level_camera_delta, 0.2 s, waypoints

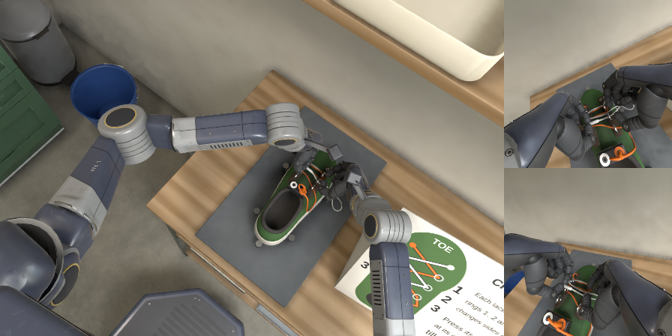R 222 887 327, -61 75 25, 55 18 81, 4, tips 17 33 106, 18 61 108, 7 44 74, -10 41 66, -21 40 59. L 178 885 356, 2 93 -36, -56 -29 -78, 0, tips 18 -38 106, 19 -53 108, 6 -44 66, -10 -42 59, -21 -41 53. Base. Camera 1011, 6 93 37, 100 -6 0

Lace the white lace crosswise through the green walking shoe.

R493497507488497504499t500500500i500500500m500500499r500500500l500500500 L497498505500500483501t500498499i500504498m500500501r500500500l500500501 B500500500
